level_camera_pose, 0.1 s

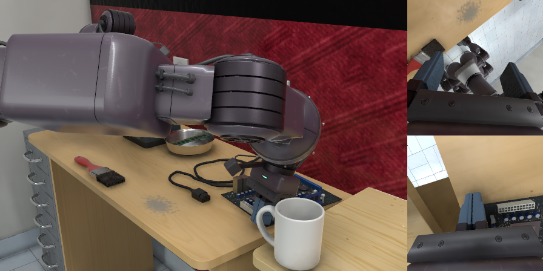R 110 467 800, -29 94 -16, -51 -1 86, 0. L -181 256 1010, 17 84 -51, 2 -52 -85, 94. Camera 488, -1 34 94, 100 2 0
R527617450471594484449499586000 L455564503517584449502448415094

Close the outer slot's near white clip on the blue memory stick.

R527617450473595484449499586022 L455564503517584449503448415094
